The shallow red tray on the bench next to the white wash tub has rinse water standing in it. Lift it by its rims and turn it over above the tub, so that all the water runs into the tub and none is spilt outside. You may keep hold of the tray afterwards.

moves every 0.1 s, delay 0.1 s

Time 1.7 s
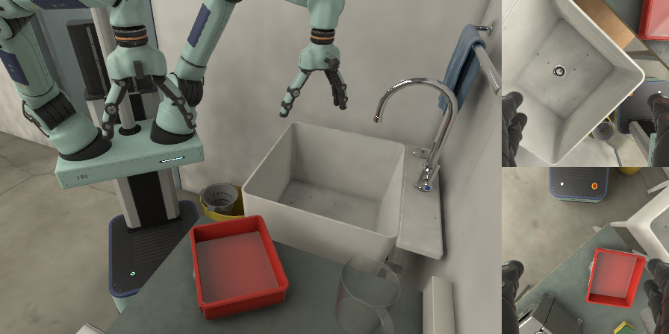C535 R446581410500600500594500534152t500408677i515590678m485590678e365527444 L549593458500600500406500466153t500592677i515409678m485409678e489521523

hold
R501501498t500504500i500497500m500497500 L499500498t500496500i500504500m500504500
R502502496t500507500i500493500m500493500 L497501494499500500500t500493500i500508500m500508500
R505506492499501500500t500510500i500490500m500490500 L494503487498501500500t500490500i500510500m500510500
R509509487498501499500t500510500i500489500m500489500 L490505480498501500500t500489500i500510500m500510500
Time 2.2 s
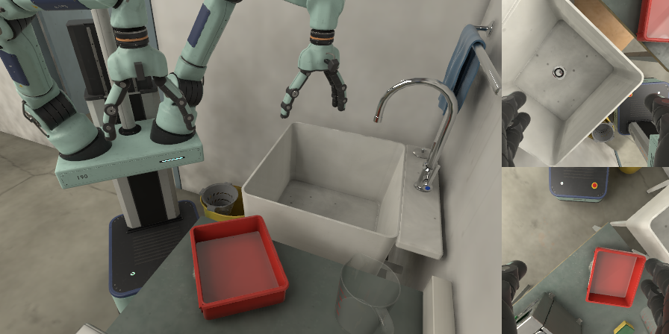C535 R447583408500600499594500533146t500415677i515583679m485583679e367528443 L548593455500600499406499467146t500585677i515417678m485417678e489521523

R513515482498501499500t500509500i500490500m500490500 L486508471497501501500t500491500i500510500m500510500
R515521477497501499500t500508500i500489500m500489500 L483512463495502501500t500492500i500511500m500511500
R516525476497501499500t500506499i500490499m500490499 L481515460494502501500t500494500i500511500m500511500
R515527477497501498500t500506499i500490499m500490499 L480516460494502501500t500494500i500511500m500511500
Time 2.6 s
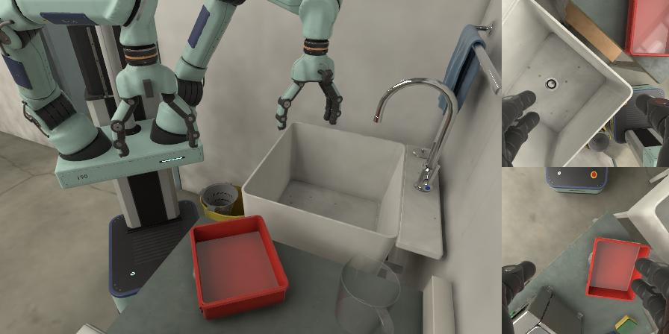C535 R453590400501600496595500532124t500425677i515572679m485572679e371532440 L542597443499600494405497469125t500575677i515428678m485428678e490522519

R514529479496502498500t500506500i500490500m500490500 L481517460494502500500t500494500i500511500m500511500
R514530480496502498500t500507500i500489500m500489500 L481519460494502500500t500493500i500511500m500511500
R513532482496501498500t500508500i500488500m500488500 L481522461494502501500t500492500i500511500m500511500
R511533483496501498500t500509500i500488500m500488500 L482523462494502501500t500492500i500511500m500511500
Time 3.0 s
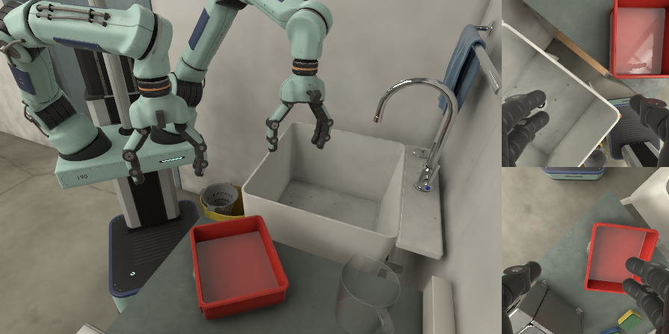C535 R459604390503600491596500529101t500434677i515557678m485557678e377539434 L532607423497599485404493472101t500566677i515443678m485443678e492525510

R510534485496502498500t500509500i500488500m500488500 L483525463494502500500t500491500i500512500m500512500
R510534487497502498500t500509500i500488500m500488500 L483527464494502501500t500491500i500512500m500512500
R509535487497501498500t500509500i500488500m500488500 L484530466493502501500t500491500i500512500m500512500
R508537488496501499500t500509500i500488500m500488500 L485532468493502500500t500491500i500512500m500512500
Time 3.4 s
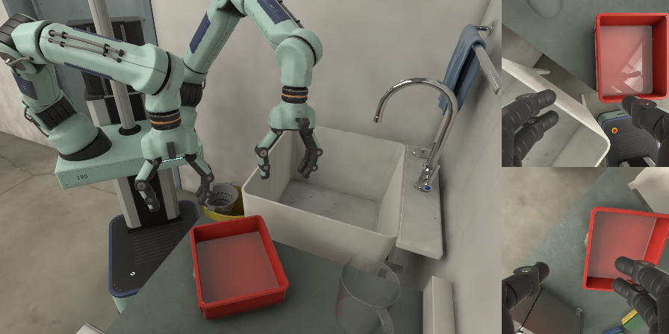C535 R464619383505599486596499527077t500444677i515543678m485543678e380545430 L525618407495597478403490476077t500556677i515456678m485456678e494529502

R507537490496502499500t500509500i500490500m500490500e503513490 L486533470494502500500t500491500i500505500m500505500
R506537492497502498500t500510500i500495500m500495500 L486536472494502501500t500490500i500505500m500505500
R505537492497501498500t500511500i500497500m500497500 L488539474494502501500t500489500i500504500m500504500
R505537494496501498500t500511500 L489541477493502501500t500489500
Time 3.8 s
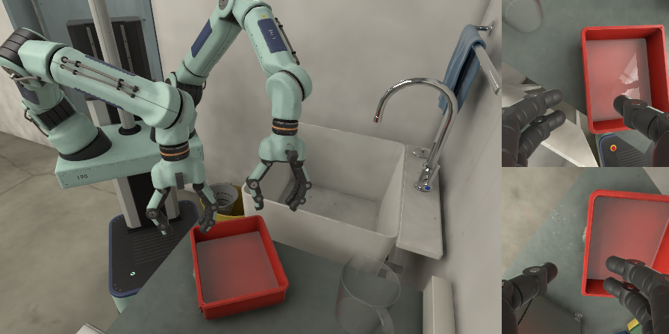C535 R466634379506598482597499525059t500454677i515535678m485535678e382550427 L519632396493596471403487480061t500546677i515463678m485463678e496533495

R504534496497501498500t500502500i500497500m500497500 L492538483494501500500t500497499i500503499m500503499
R502528497498501499500t500508498i500492498m500492498 L495533488495501500500t500491498i500508498m500508498e511514491
R501520497498501499500t500502500i500499500m500499500 L497524493496501500500t500497500i500501500m500501500e510512495
R501512499t500503500i500499500m500499500 L499515497t500496500i500502500m500502500
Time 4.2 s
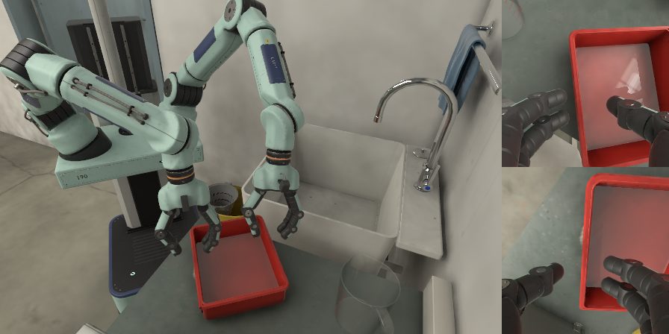C535 R468648377507597478597498523043t500464676i515530677m485530677e384555424 L516648388492593464403485483043t500535676i515470677m485470677e501540488

R500506500t500501501i500504501m500504501 L499507499i500497501m500497501
L499503500499500500500
L500501500
hold
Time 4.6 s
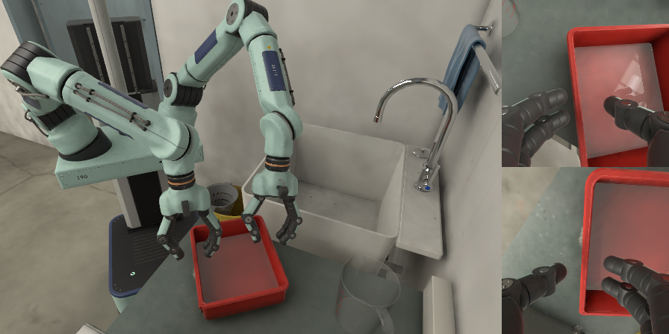C535 R468650377507597477597498523046t500465677i515533678m485533678e384556424 L516650388492593463403485483045t500535676i515467678m485467678e501541488

Ri500499500m500499500 Li500501500m500501500
R499506501t500504500i500496500m500496500 L500506501t500496500i500504500m500504500
R499515503499500500500t500505500i500495500m500495500 L500516503t500495500i500505500m500505500
R499524503t500505500i500495500m500495500 L500524503i500505500m500505500
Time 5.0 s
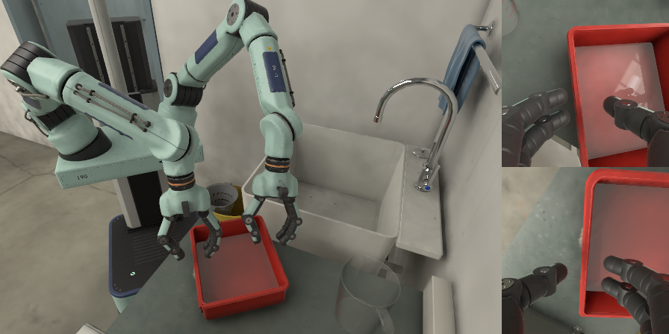C535 R468652377507597477597498523042t500466677i515531678m485531678e384556424 L516652388492593463403485483042t500533676i515469678m485469678e502542488

R500528502t500505500i500495500m500495500 L500528502t500495500i500505500m500505500
R500526500t500505500i500495500m500495500 L499525502t500495500i500505500m500505500
R500519500t500505500i500495500m500495500 L499519501i500505500m500505500
R499510501t500505500i500495500m500495500 L500510500t500495500i500505500m500505500
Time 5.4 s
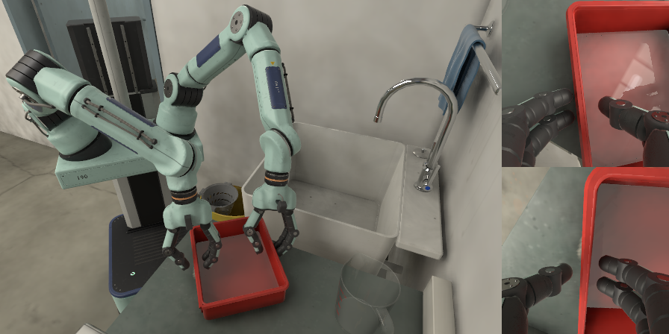C535 R468664378507597477597498523029t500473677i515525678m485525678e386560422 L516664389492593463403485483029t500527676i515476678m485476678e504546484

Rt500505500i500495500m500495500 L500504500t500495500i500505500m500505500
Rt500505500i500495500m500495500 Li500505500m500505500
R500500500t500505500i500495500m500495500 Lt500495500i500505500m500505500
R500500500t500505500i500495500m500495500 Lt500496500i500505500m500505500
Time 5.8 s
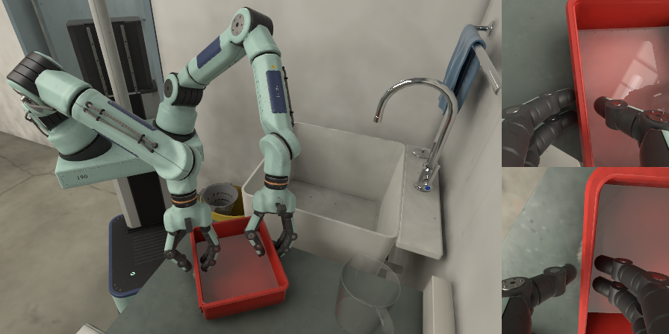C535 R468664378507597477597498523019t500479677i515520678m485520678e386560422 L516665389492593463403485483019t500522676i515481678m485481678e504547484

Rt500505500i500495500m500495500 Lt500496500i500505500m500505500
Rt500505500i500495500m500495500 Lt500496500i500505500m500505500
Rt500505500i500495500m500495500 Lt500496500i500501500m500505500
Rt500505500i500495500m500495500 Lt500496501m500500499
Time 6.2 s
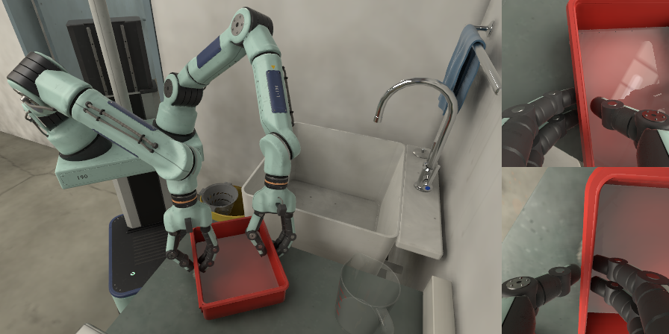C535 R468665378507597477597498523008t500485677i515515678m485515678e386560422 L516665389492593463403485483010t500517676i515485679m485485679e504547484

Rt500505500i500499500m500500499 Lt500496500m500499499
Rt500505500i500501500m500501500 Lt500495500
Rt500504498i500496498m500495498 Lt500494500
Rt500510494i500488495m500488496 Lt500499499i500502499m500501500
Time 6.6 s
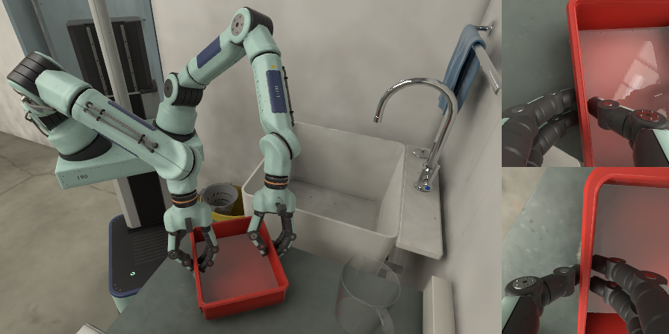C535 R468664378507597477597498523002t500490677i515514678m485514678e386560422 L516665389492593463403485483004t500511677i515484678m485484678e504547484

Rt500517490i500482492m500482492 Lt500496498i500506498m500505499
Rt500518491i500483493m500483493 Lt500489493i500512495m500511496
Rt500518491 Lt500482490i500516493m500515493
Lm500514494
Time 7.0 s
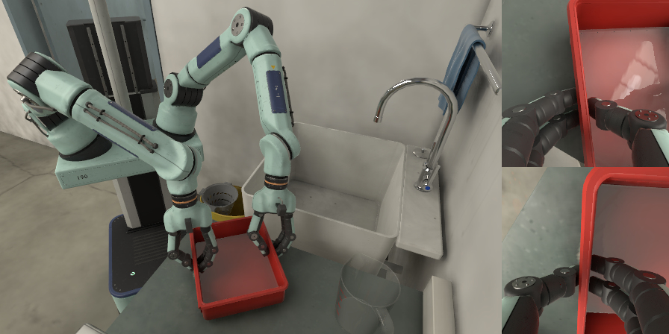C535 R468665378507597477597498523000t500490676i515511677m485511677e387561422 L516665389492593463403485483000t500509675i515487677m485487677e504547484

Lt500483491i500515494
hold
hold
hold
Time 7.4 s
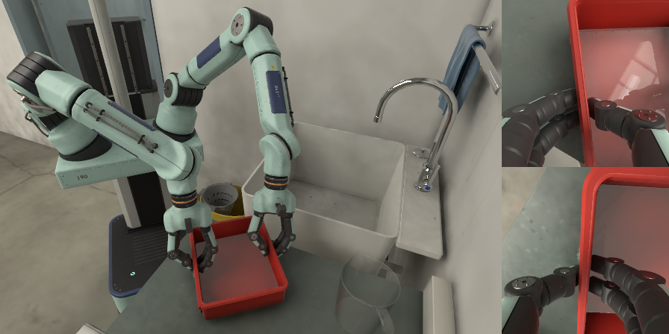C535 R468665378507597477597498523000t500490676i515511677m485511677e386561422 L516665389492593463403485483000t500509675i515487677m485488677e504547484

R500499500 L500498500
hold
L500498501
hold
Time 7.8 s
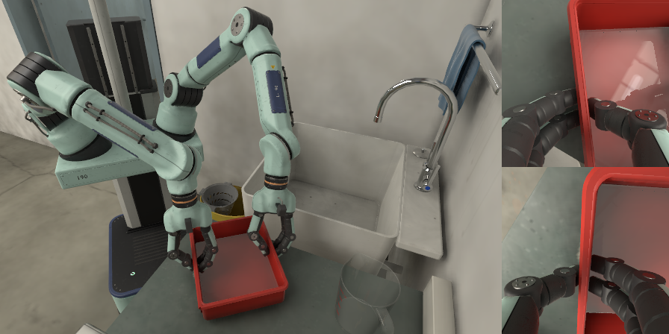C535 R468665378507597477597498523000t500490676i515511677m485511677e386561422 L516665389492593463403485483000t500509675i515487677m485488677e504547484

hold
R500495500 L500495500
R500490501 L500489501
R501481503500499500500 L501481504
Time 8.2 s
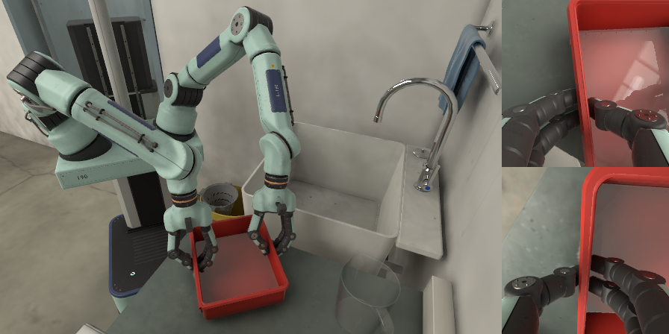C535 R468663378507597477597498523000t500490676i515511677m485511678e386560422 L516663389492593463403485483000t500509675i515487677m485488677e504546485

R502474507 L502473508500499501500
R506466513500498500500 L505465515500498501500
R509462519499498500500 L508462523500498500500
R513464525499497500500e502485513 L512464531500497500500
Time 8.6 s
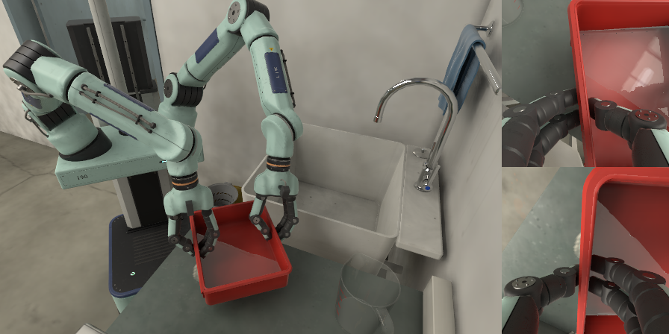C535 R470649383508597477597498526000t500490676i515511677m485511678e385553427 L518649395493593463403485480000t500509675i515487677m485488677e501538493

R516469529500496501500 L514469535500496501500
R518474531500496501500 L516473537500497501500
R519476534500497500500 L517476539500497500500
R519479537500498500500 L518479541
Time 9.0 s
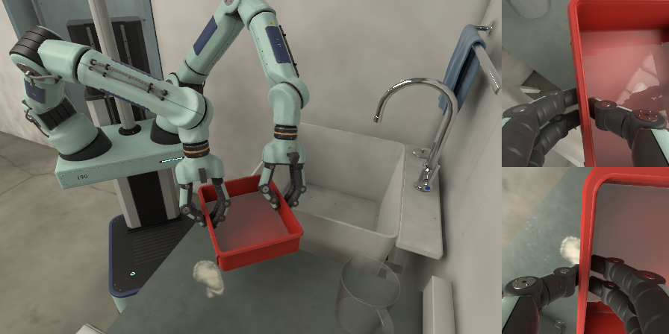C535 R478637397509597477595498531000t500490676i515511677m485511678e388548433 L525637411495592462404485475000t500509675i515488677m485488677e498529509

R520482537500498500500 L519482541501499501500
R521485538 L521484540500499501500
R522487540 L522486540
R522489541 L522488541
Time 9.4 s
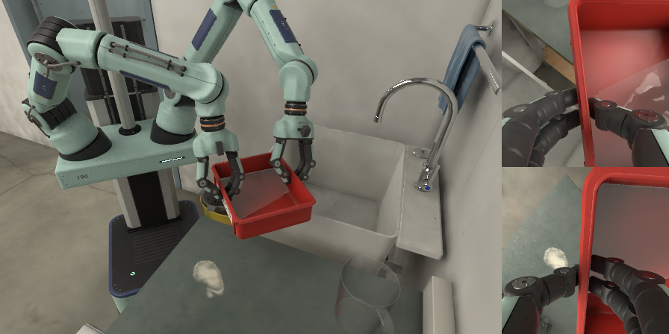C535 R486631411510597478595498533000t500490676i515511678m485511678e392546439 L533631426495592462405484474000t500509675i515488677m485488677e495525518

R522491541 L523490540
R523493540500501500500 L524493539501501500500
R524495541500502500500 L525494539501502500500
R524496542499502500500 L526496538500503501500
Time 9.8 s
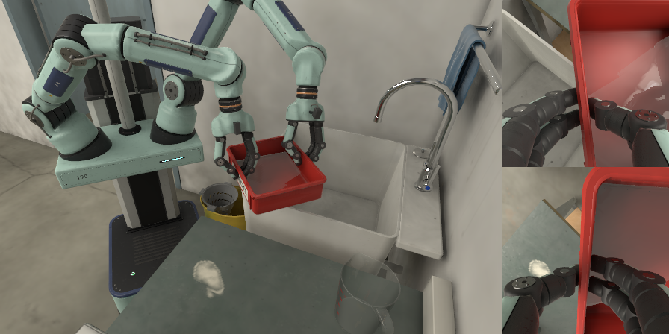C535 R498628431509597478595498531000t500490676i515511678m485511678e403547452 L544627446495593463404485475000t500509675i515488677m485488677e492522529

R524497543499503500500 L526497538500503501500
R523499543500503500500 L526499538500503500500
R522500542500503500500 L524499537500503500500
R519501536500503500500 L520500532500503500500
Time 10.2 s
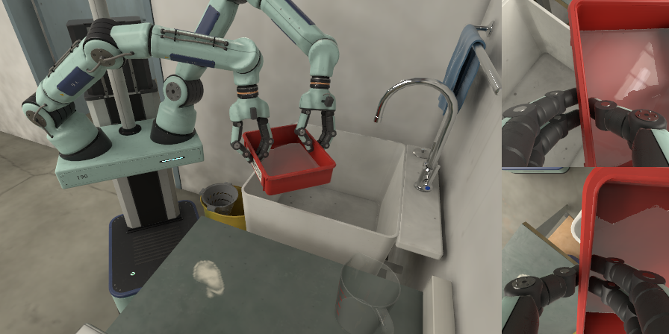C535 R508627450508597477596499527000t500490676i515511678m485511678e414553465 L555627462493592463403484479000t500509675i515488677m485488677e494523532

R515501529500502500500 L516500525500503500500
R509500518500502499500 L511500516
R505500511 L506499509501501500500
L502499505
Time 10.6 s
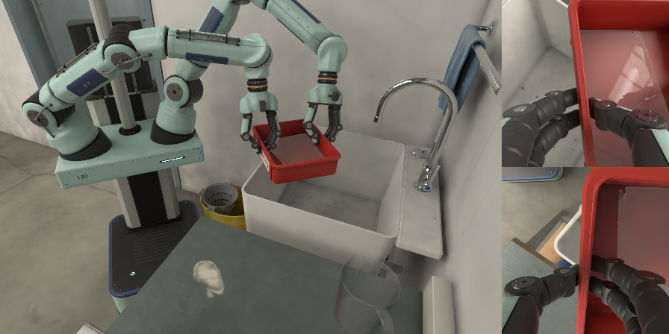C535 R513627459508597477597498524000t500490676i515511678m485511678e418556472 L561627470492592463403484482000t500509675i515488677m485488677e495524533

R500499501
hold
R499499500
hold
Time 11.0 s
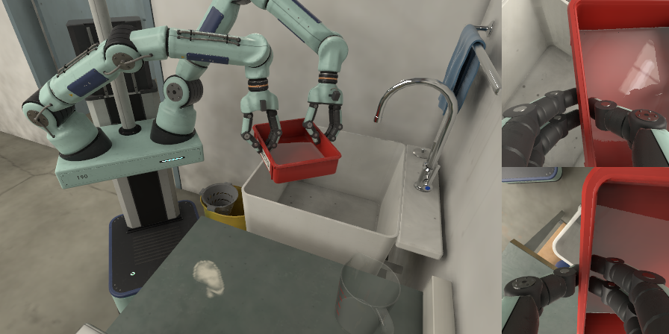C535 R513628460508597477597498524000t500490676i515511678m485511678e419557472 L561628471492593463403485482000t500509675i515488677m485488677e495524533

hold
hold
R499500499 L499499500
hold
